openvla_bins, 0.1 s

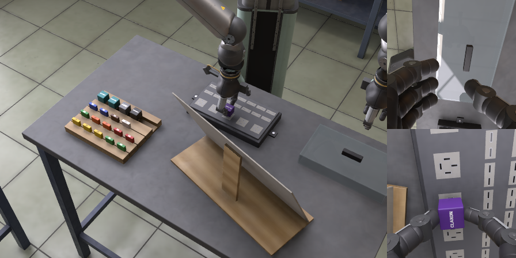R 110 -69 1571, 2 62 78, 56 -66 51, 21, tips 0 -20 144, 23 86 142, 0 18 146, -23 86 142. L 488 -29 1369, 5 61 79, -54 68 -49, 29, tips 0 24 145, 23 -23 147, 0 -23 147, -23 -23 147. Base. Camera 2075, -1 -66 -76

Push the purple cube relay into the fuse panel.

128 129 129 127 129 128 13 128 128 128 128 128 128 128 128 128 128 128 128 128 128 128 128 128 128 60 128 128 128 128 128 128 128 128 128 128 128 128 128 128 128
